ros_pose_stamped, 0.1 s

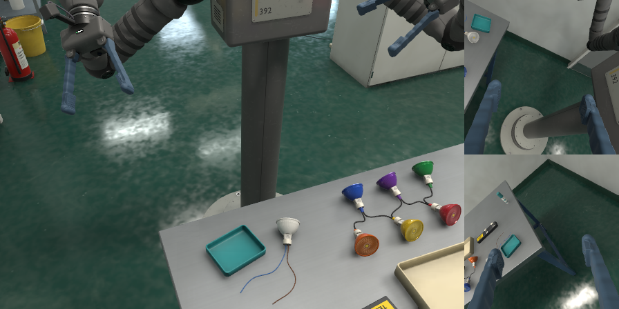R 350 -516 246, 81 -5 -58, -31 -88 -35, 124. L 363 116 305, -17 -80 -58, -94 -4 33, 124. Camera 1075 -471 673, -72 24 -65, 32 95 -1
right_pose: {position: {x: 0.3497, y: -0.5159, z: 0.2461}, orientation: {x: -0.861, y: 0.224, z: -0.448, w: 0.087}}
right_gripper: {position: 0.1240}
left_pose: {position: {x: 0.3630, y: 0.1162, z: 0.3045}, orientation: {x: 0.689, y: -0.560, z: 0.210, w: 0.409}}
left_gripper: {position: 0.1240}

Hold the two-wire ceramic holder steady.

right_gripper: {position: 0.1210}
left_gripper: {position: 0.1190}
